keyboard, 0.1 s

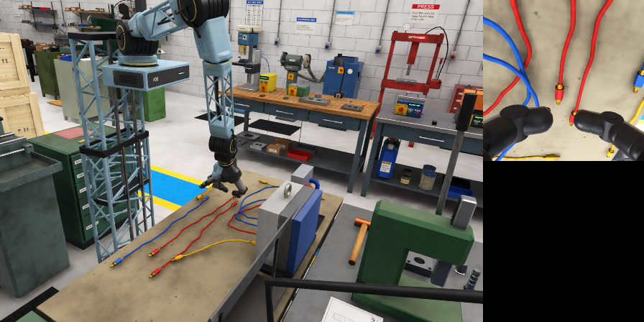R -14 664 1186, 12 93 34, -87 -7 48, 20, tips 0 -23 158, 30 124 157, 0 21 160, -30 122 159. Base. Camera 746, 2 40 92, 100 -5 0

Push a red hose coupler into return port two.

> x1
